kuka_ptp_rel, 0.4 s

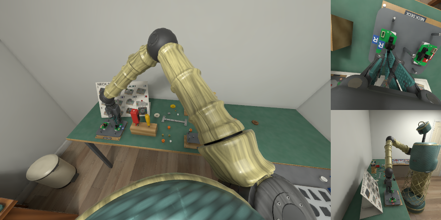R joints 114 2 38 85 -50 -48 86, 788 70 70, -1 0 -100, 52 85 0, 8. Torso joints 672. Base. Head -24 44. Camera 126 -34 725, 66 -30 -69, -41 -91 0

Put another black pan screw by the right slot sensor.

PTP_REL {A1 0.16, A2 -0.50, A3 -0.35, A4 -0.05, A5 -0.18, A6 -0.10, A7 0.40}
GRIP(18.0)
